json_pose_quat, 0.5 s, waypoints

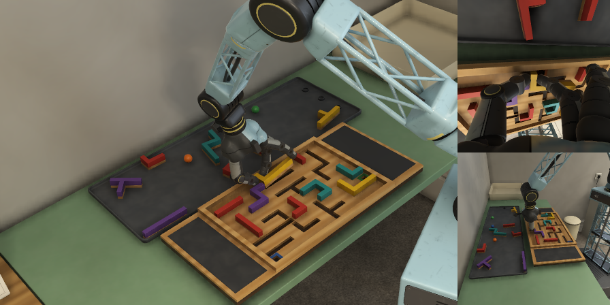R 655 -143 70, -19 -23 -96, -32 -90 28, 9, tips 0 -17 176, 30 106 172, 0 15 178, -30 100 173. Base. Camera -21 1083 1231, 42 -67 -61, -88 -48 -7
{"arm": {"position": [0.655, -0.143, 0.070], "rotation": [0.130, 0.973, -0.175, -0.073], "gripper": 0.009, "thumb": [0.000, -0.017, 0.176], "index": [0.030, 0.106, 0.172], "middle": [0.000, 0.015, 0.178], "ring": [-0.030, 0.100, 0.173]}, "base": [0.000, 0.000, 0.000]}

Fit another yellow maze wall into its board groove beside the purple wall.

{"arm": {"position": [0.655, -0.144, 0.066], "rotation": [0.086, 0.979, -0.177, -0.045], "gripper": 0.000, "thumb": [0.000, -0.013, 0.174], "middle": [0.000, 0.008, 0.175]}}
